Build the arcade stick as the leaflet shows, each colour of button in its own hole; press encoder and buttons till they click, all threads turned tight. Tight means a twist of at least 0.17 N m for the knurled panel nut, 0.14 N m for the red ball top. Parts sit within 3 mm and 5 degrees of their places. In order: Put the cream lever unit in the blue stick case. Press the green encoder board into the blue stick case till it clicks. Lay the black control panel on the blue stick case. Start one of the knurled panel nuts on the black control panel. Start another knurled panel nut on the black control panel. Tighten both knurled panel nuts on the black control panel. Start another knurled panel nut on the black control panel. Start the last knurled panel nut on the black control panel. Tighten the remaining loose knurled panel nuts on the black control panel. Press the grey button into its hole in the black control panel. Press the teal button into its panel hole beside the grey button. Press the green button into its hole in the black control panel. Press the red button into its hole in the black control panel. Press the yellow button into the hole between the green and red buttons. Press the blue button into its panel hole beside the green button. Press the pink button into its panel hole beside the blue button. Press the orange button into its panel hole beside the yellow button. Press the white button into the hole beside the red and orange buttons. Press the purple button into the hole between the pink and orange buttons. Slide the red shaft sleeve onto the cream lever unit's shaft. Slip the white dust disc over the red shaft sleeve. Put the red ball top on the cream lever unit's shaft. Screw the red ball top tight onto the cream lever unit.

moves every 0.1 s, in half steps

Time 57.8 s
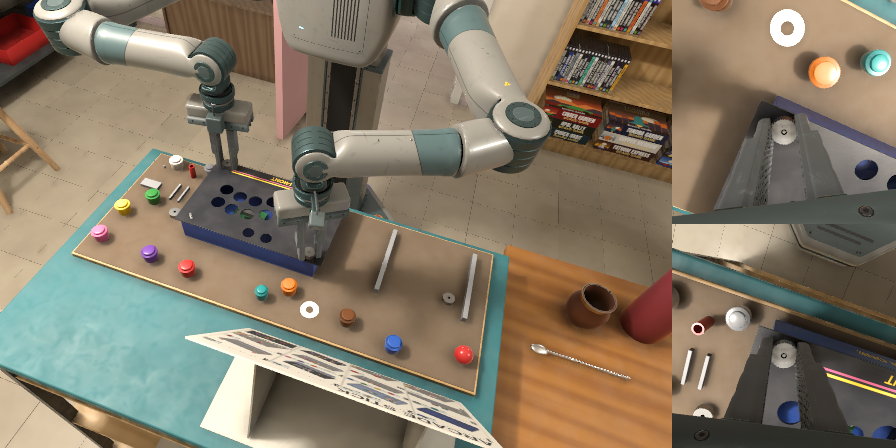C552 R448690441500600500597500478022e370626472 L499690380500600499401500484023e582619399

R501500502498652500500 L499500504502652500500e500486498
R501500502500652500500 L499500504502652500500
R501500502500652500500 L499500504500652500500
R501500502500654500500 L499500504500654500500
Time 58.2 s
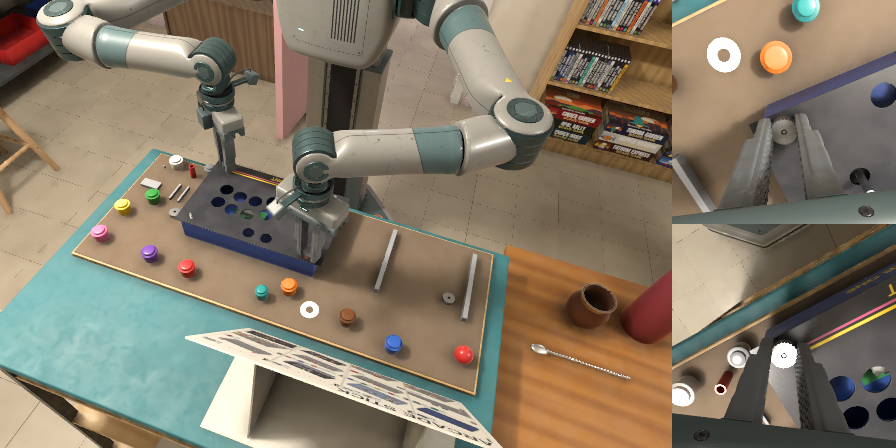C552 R448690441500600500549500413022e370629472 L499690380500600500422500562023e582617398

R501500502500646500500e503520505 L499500504500646500500
R501500502500606500500 L499500504500606500500
R501500502500562500500 L499500504500560500500
L499500504500526500500
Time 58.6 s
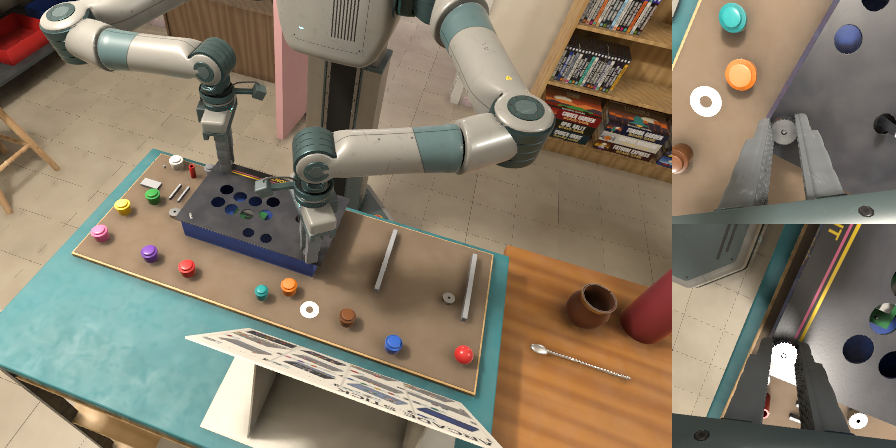C552 R448690441500600500495500400022e370631472 L499690380499600500466500594023e582616398

hold
hold
hold
R501500502500454500510 L500500502500456500510
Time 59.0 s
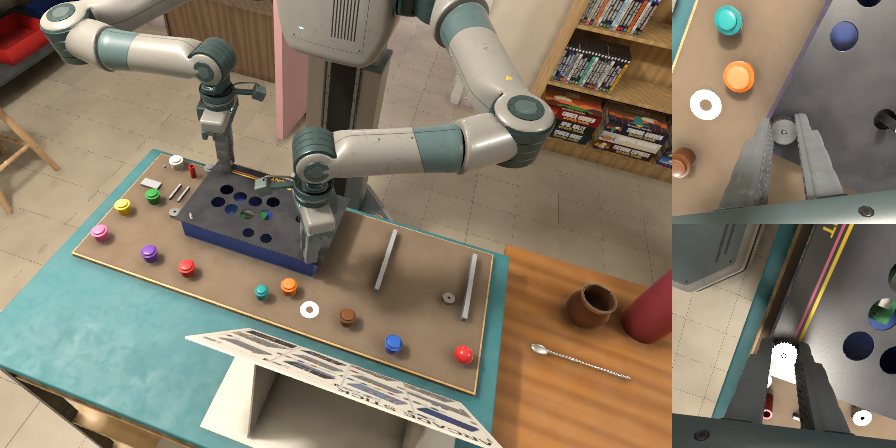C552 R448690441500600500492500400022e370631473 L499690380499600500469500595023e582616398

R501500502500410500509 L500500502500412500509
R500498502500376500500 L500500502500376500500
R500496500500362500500e497480497 L501496502500362500500
R500498502500358500500 L501496502500358500500
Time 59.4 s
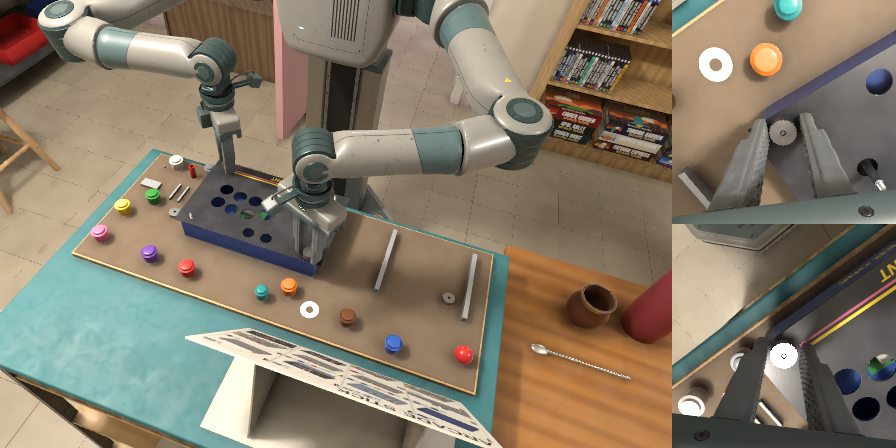C552 R448690441500600500546500411031e370630472 L499690380500600500424500565032e582617398

R500498502500358500500 L501496502500358500500
R500498502500358500500e497478497 L501498502500358500500
R500498502500358500500 L500498502500358500500
R501498502500356500500 L500498502500358500500
